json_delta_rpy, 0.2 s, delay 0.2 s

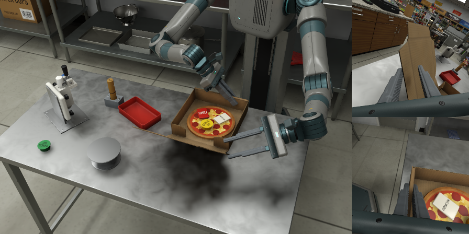R 548 176 40, -18 68 -71, 97 25 -1, 9. L 884 357 162, 59 -74 -33, -51 -66 56, 41. Base. Camera 1592 755 1030, -56 -49 -67, -62 78 -5

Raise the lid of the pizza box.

{"right": {"grip": 0.05}, "left": {"position": {"x": -24.6, "y": -6.0, "z": 10.3}, "rotation": {"roll": 6.2, "pitch": -3.1, "yaw": -4.5}, "grip": 0.26}}
